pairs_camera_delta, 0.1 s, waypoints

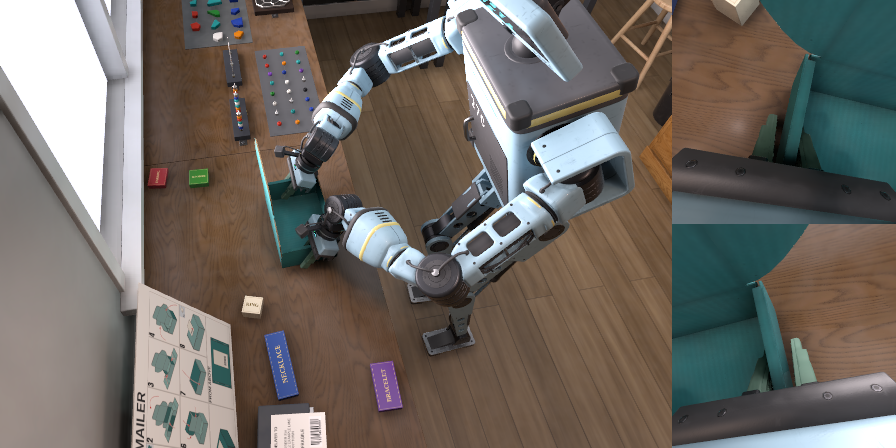R -146 -93 1553, -52 55 65, -22 -83 52, 19. L -83 94 1427, -49 63 61, -28 -77 57, 19. Base. Camera 1252, 3 -57 -82

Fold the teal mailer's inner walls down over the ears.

R: position x=-5 y=+9 z=+24 rotation rx=+0.5 ry=-1.4 rz=+1.7 grip=-1 | L: position x=-3 y=+18 z=+17 rotation rx=-1.4 ry=-2.3 rz=+1.4 | base forward=+0 left=+0 turn_left=+0.0
